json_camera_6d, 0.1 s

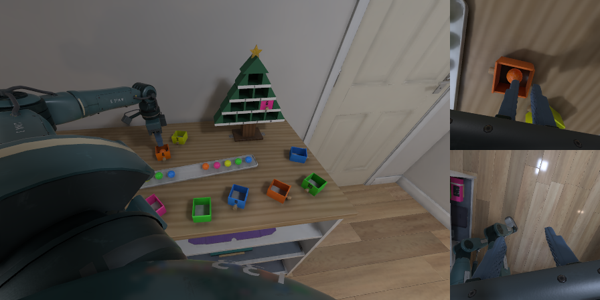R 461 410 97, 0 76 65, 56 54 -63, 60. L -274 -36 697, 0 75 66, -35 -61 71, 19. Base. Head 41 41. Camera 491, 0 -76 -65
{"right": {"position": [0.461, 0.410, 0.097], "rotation": [0.829, -0.361, 0.427, 0.559, 0.539, -0.630], "gripper": 0.060}, "left": {"position": [-0.274, -0.036, 0.697], "rotation": [-0.937, 0.230, -0.264, -0.350, -0.614, 0.707], "gripper": 0.019}, "base": [0.000, 0.000, 0.000], "head": [0.716, 0.714]}

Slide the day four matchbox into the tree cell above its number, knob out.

{"right": {"position": [0.461, 0.410, 0.097], "rotation": [0.829, -0.361, 0.427, 0.559, 0.539, -0.630], "gripper": 0.060}, "left": {"position": [-0.272, -0.038, 0.689], "rotation": [-0.937, 0.230, -0.263, -0.350, -0.613, 0.709], "gripper": 0.034}, "base": [0.000, 0.000, 0.000], "head": [0.716, 0.714]}
